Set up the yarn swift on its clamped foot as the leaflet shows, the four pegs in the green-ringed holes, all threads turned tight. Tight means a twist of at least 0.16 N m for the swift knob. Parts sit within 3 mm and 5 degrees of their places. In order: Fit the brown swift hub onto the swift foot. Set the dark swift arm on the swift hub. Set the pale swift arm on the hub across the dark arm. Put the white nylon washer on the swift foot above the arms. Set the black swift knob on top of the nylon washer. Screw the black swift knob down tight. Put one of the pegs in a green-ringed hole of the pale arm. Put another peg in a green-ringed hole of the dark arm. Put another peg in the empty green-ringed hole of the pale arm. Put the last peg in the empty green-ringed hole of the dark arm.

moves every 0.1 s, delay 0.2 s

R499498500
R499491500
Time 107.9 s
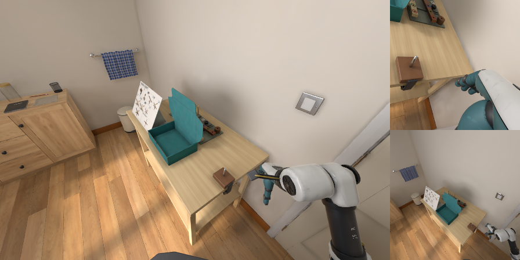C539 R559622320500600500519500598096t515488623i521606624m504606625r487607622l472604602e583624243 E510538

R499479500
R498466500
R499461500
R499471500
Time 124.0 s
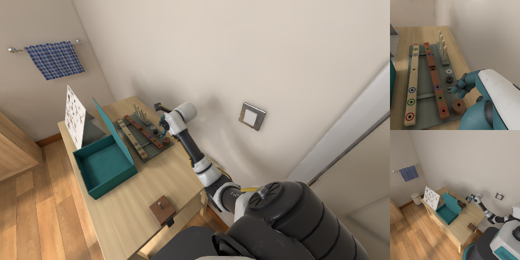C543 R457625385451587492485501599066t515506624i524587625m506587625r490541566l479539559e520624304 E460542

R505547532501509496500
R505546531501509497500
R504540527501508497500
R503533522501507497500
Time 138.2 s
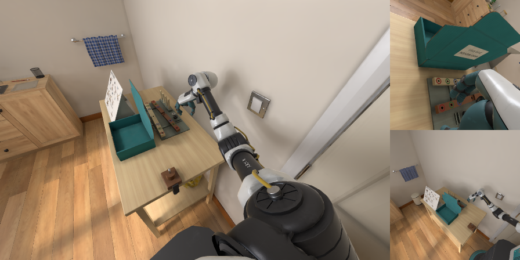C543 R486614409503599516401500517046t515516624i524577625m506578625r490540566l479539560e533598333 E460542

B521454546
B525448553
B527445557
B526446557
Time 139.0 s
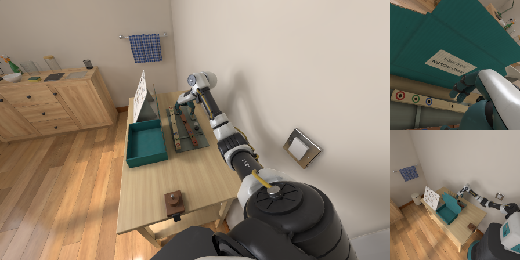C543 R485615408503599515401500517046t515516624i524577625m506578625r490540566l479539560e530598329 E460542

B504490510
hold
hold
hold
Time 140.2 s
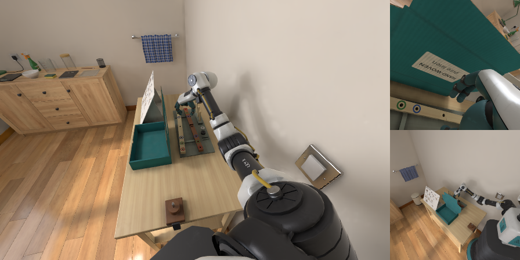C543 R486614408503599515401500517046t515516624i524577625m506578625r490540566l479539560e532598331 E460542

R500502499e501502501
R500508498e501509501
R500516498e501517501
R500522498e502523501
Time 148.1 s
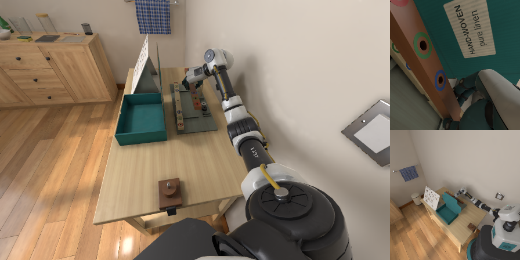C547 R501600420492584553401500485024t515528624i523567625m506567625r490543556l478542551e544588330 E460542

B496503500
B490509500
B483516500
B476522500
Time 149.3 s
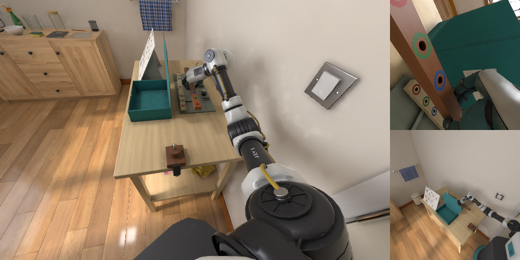C547 R500600420492584553401500485024t515528624i523567625m506567625r490543556l478542551e544588329 E460542

B449545500
B452543500
B456539499
B460536499
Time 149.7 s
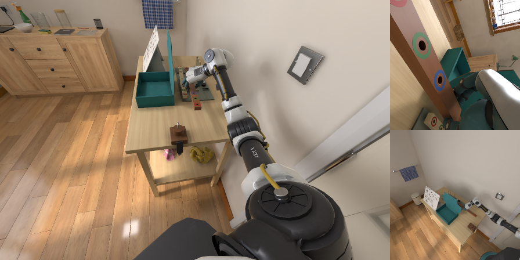C547 R500599420492584554401500485024t515528624i523567625m506567625r490543556l478542551e544588330 E460542

B464532500
B470526500
B476521500
B483515500
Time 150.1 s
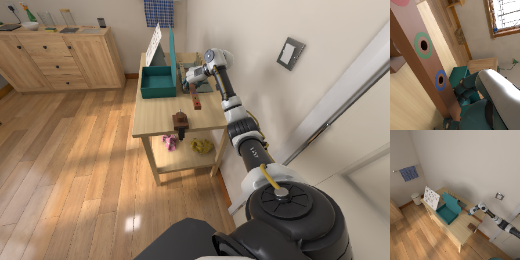C547 R500599421492584554401500485024t515528624i523567625m506567625r490543556l478542551e544588331 E460542

B490509500
hold
Rt501526491i499485495m500486494
hold
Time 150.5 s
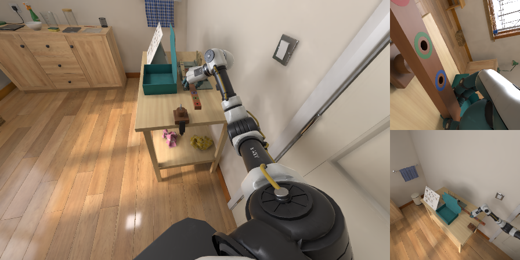C547 R501599421492584554401500485024t515528624i523567625m506567625r490543556l478542551e544588331 E460542

hold
hold
Rt503526491i498488496
hold
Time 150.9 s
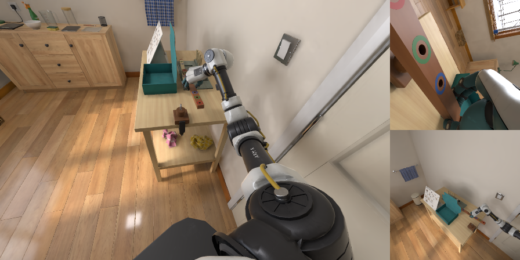C547 R500599420492584554401500485024t514527624i525566625m507567625r490543556l478542551e544588330 E460542

hold
hold
hold
hold
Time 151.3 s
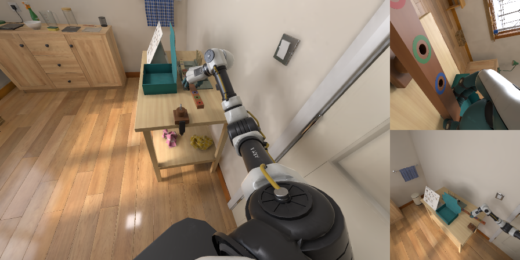C547 R500600420492584553401500485024t514527624i524566625m507567625r490543556l478542551e544588330 E460542

R494496483501506500500
R486496468502512501500t504527491i498487496
R477497454504516501500
R471500451504518501500
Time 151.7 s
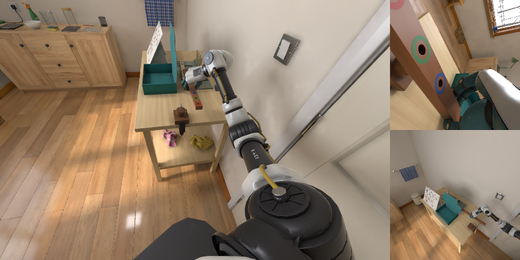C547 R498599414496584555400500493024t515527624i524566625m507567625r490543556l478542551e549593326 E460542

R464507452504519501500
R460514459505519501500
R461518468504516501500
R466517477503513500500
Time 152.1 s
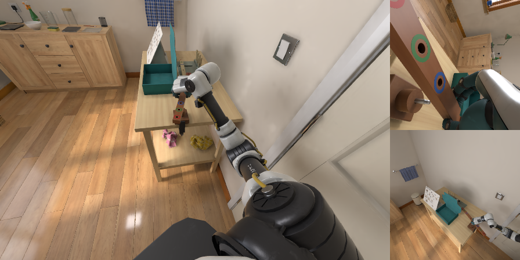C547 R485602397509580559402498518024t515527624i524566625m507567625r490543556l478542551e540611315 E460542

R480510487502508500500
R492503494
hold
hold
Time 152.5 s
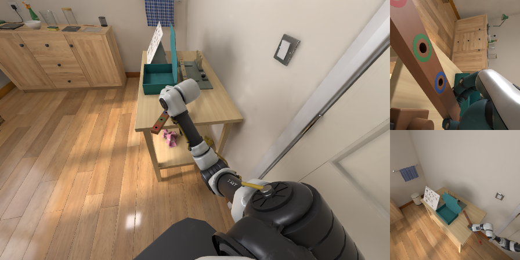C547 R477607391516579560405497530024t516527624i524566625m507567625r490543556l478542551e524619306 E460542

hold
Rt503526491i498488497
hold
R499498499
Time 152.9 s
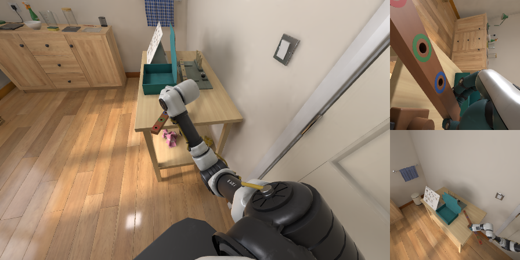C547 R477608391516579560405497530024t516527624i524566625m507567625r490543556l478542551e523619306 E460542

R499498499
hold
hold
R507498499500499498500
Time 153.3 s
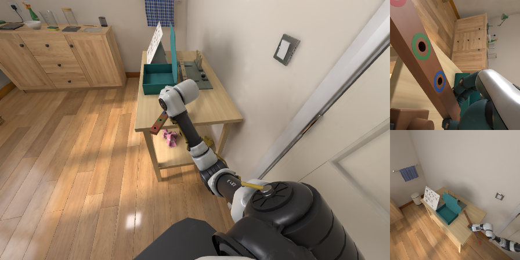C547 R477608391516579560405497530024t516527624i524567625m507567625r490543556l478542551e523619306 E460542

R514499500499497497500
R519501501499497497500
R518504501499497498500
R512507500t503525491m498488494
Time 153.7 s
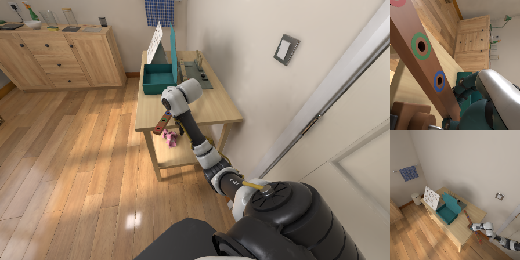C547 R481608392517579559404500527025t516527624i524567625m507567625r490543556l478542551e530618307 E460542

R504510499
R500514499
R499518498501499499500t502527491i498487496m500488495
R502515498501494499500t501528490i498486496
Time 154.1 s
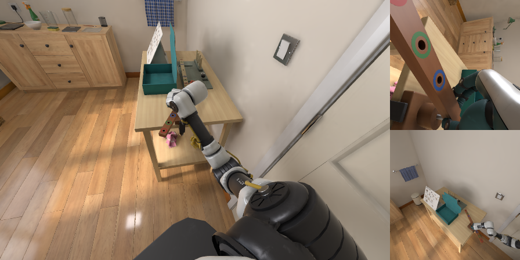C547 R484613392517579559403501526024t517527624i524567625m505566624r490543556l478542551e535619307 E460542

R505510497500488500500
R507504497500484500500
R508501498500482500500
R507499498500482500500
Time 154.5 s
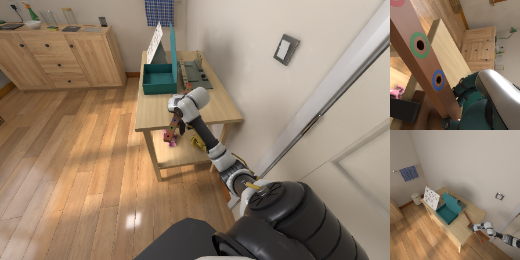C547 R486619392509579561401502512024t516527624i524567625m506567625r490543556l478542551e545618306 E460542

R507499499500482501500t501526491
R506499499500484501500
R505499499500487500500
R503498499500492500500
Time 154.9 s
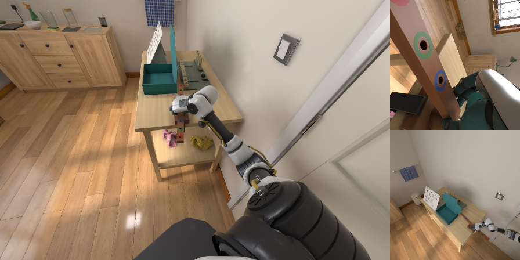C547 R487619392494579561401502488024t516527624i524567625m506567625r490543556l478542551e559610310 E460542

R501498499
hold
hold
hold
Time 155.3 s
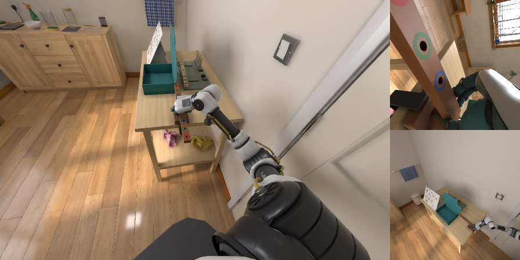C547 R488619392489579561402501481024t516527624i524567625m506567625r490543556l478542551e562607311 E460542

hold
R501498499
hold
hold
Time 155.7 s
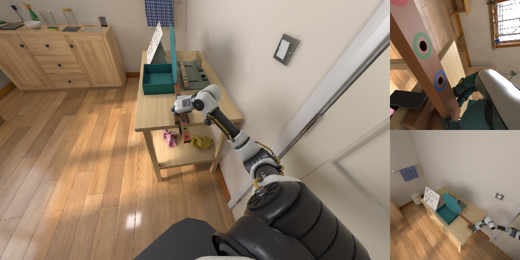C547 R488619392490579560402501481024t516527624i524567625m506567625r490543556l478542551e562607311 E460542

hold
R500499499t500513496i499493498m500494497
Rt499500500i500499500m500499500
Rt500498500i500502500m500502500
Rt500497500i500504500m500504500
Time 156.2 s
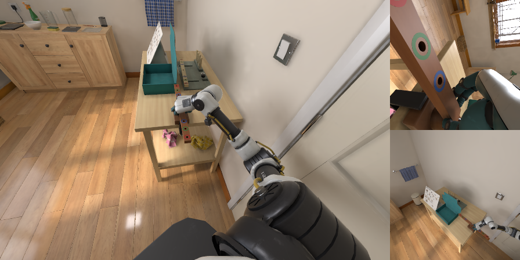C547 R488620392489579561402501481025t516527624i524567625m506567624r490543556l478542551e562607311 E460542

Rt500491500i500509500m500509500r500499502l500499501
Ri500507500r500500504l500500503
Rt500495500m500504500r500499504l500499504
Rr500497504l501497504
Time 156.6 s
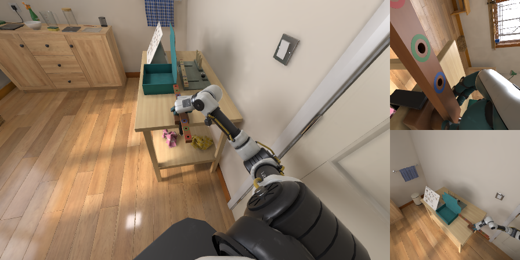C547 R489620392490579561402501481039t515520624i524574625m506574625r490542557l478541552e562607311 E460542

R500492498t500501500r500498504l501498505
R500483498r500498504
R505473502500499500500t500499500i500501500m500501501r500500502
R514467507r500500502l500500501
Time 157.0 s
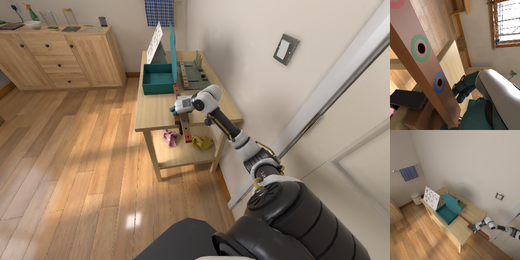C547 R489618392490579561402501481044t515517624i524576625m506576625r490540563l478539558e563606312 E460542

R525468516501498500500m500501500
R535476524501497501500r500500502
R539484531501496501500
R540487535501496501500
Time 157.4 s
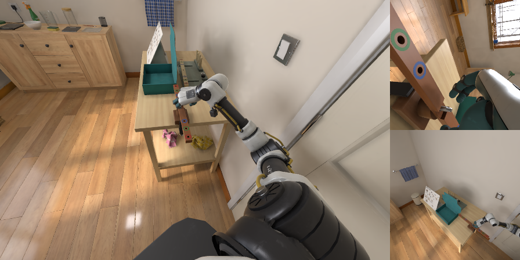C547 R496607397488578561402502479046t515516624i524577625m506577625r490540565l478539559e571593317 E460542

R538491536501495501500
R539493537502495501500
R537496533502496501500
R533497526501497500500
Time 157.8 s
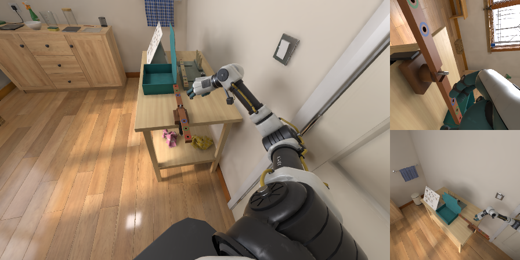C547 R511603411483578561404500473046t515516624i524577625m506577625r490540566l478539559e571585321 E460542

R524498516501498500500
R512497506
R503498500
R500497498500500499500
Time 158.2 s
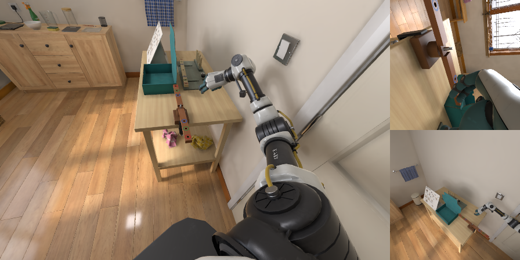C547 R523603421480576561405500469046t515516624i524577625m506577625r490540566l478539559e566582325 E460542

hold
hold
hold
B503500500
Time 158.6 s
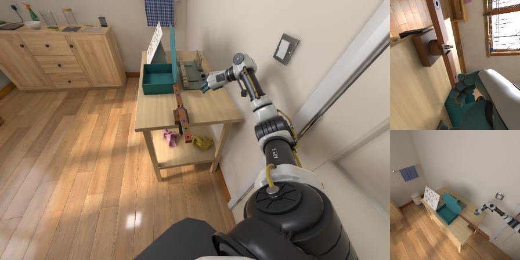C547 R523603421480577561405500469046t515516624i524577625m506577625r490540566l478539559e566582325 E460542

B507499499
R499499499 B513497499
B518496499
B524496498
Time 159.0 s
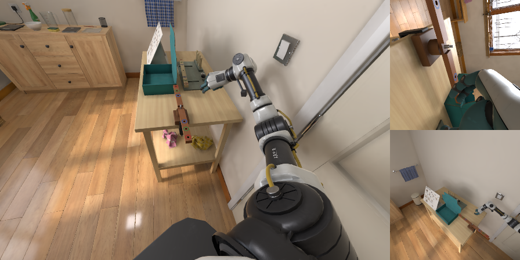C547 R523602421480577561405500469046t515516624i524577625m506577625r490540566l478539559e565582327 E460542

B528495497
B533494497
B536494497
B540493496
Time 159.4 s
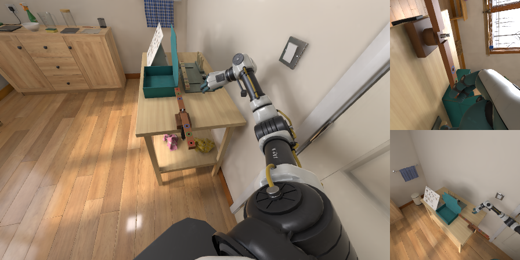C547 R523603421480577561405500469046t515516624i524577625m506577625r490540566l478539559e565582327 E460542

B544492496
B546492496
B548492495
B550491495
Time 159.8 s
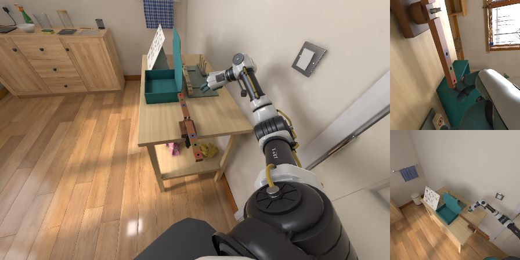C547 R523603421480577561405500469046t515516624i524577625m506577625r490540566l478539559e564582328 E460542

B550491496
B552490495
B552491495
B551491495
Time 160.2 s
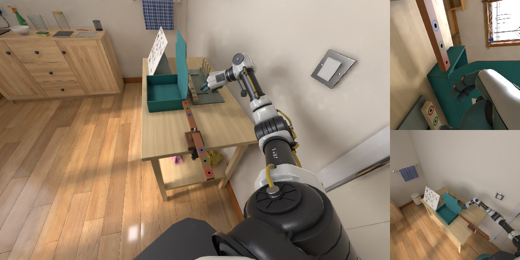C547 R523603421480577561405500469046t515516624i524577625m506577625r490540566l478539559e565582328 E460542

B549491496
B548491496
B546492496
B544492496
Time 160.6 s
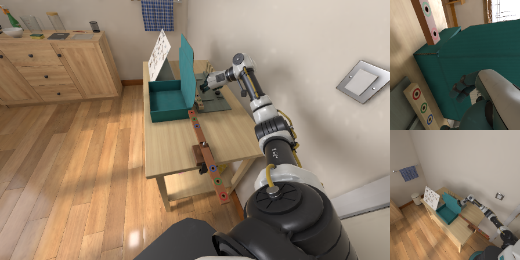C547 R524603421480577561405500469046t515516624i524577625m506577625r490540566l478539559e565582327 E460542

B540493496
B536494497
B532494497
B527495497
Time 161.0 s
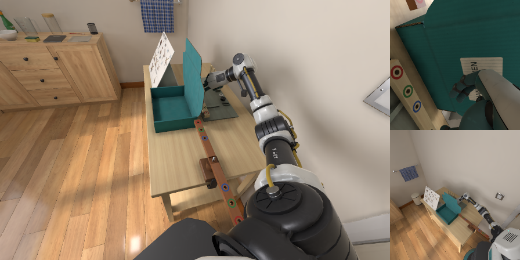C547 R524603421480577561405500469046t515516624i524577625m506577625r490540566l478539559e566582326 E460542

B522496498
B518497499
B513498499
B507499499
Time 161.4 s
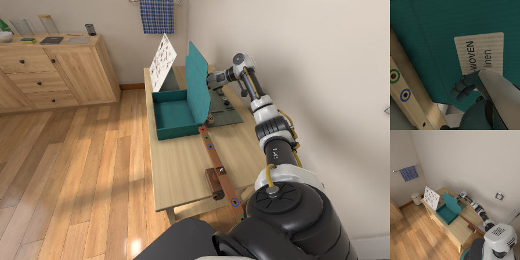C547 R524603421480577561405500469046t515516624i524577625m506577625r490540566l478539559e566582325 E460542

hold
hold
hold
hold
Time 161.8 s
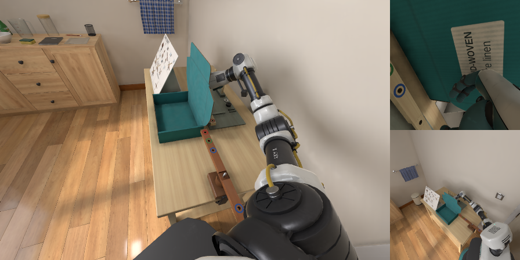C547 R524603421480577561405500469046t515516624i524577625m506577625r490540566l478539559e567582325 E460542

hold
hold
hold
hold
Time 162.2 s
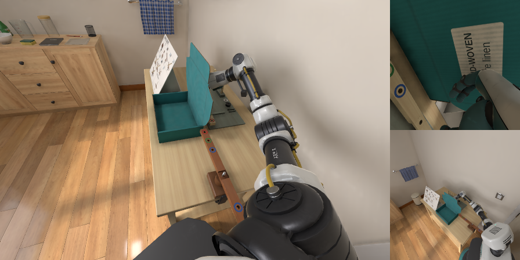C547 R523603421480577561405500469046t515516624i524577625m506577625r490540566l478539559e566582325 E460542

R500500498
R499507498e499508502
R499517498e501517502
R499525498499500500500e503523502
R500523499e504522502
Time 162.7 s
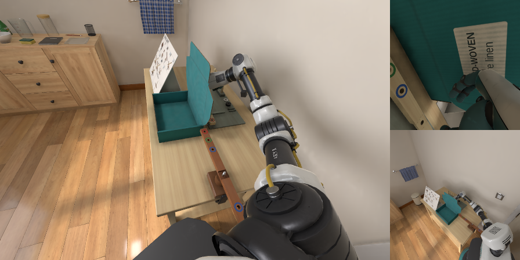C548 R524604420480577561405501469046t515516624i524577625m506577625r490540566l478539559e567582325 E460542

R501518499e506519502
R501510498501500500500e507515501
R500501497
hold
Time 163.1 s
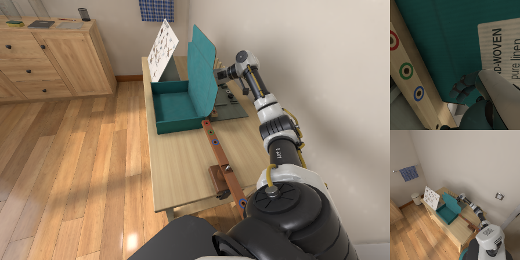C550 R528602416481577561405500469046t515516624i524577625m506577625r490540566l478539559e573580320 E460542

hold
R501499498
hold
hold
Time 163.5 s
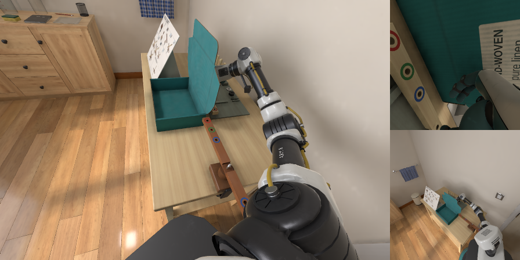C550 R529601416480577561405500469046t515516624i524577625m506577625r490540566l478539559e574579320 E460542

R498501502501502500500
R495506507501505500500
R493510512500507501500
R492511513500507501500
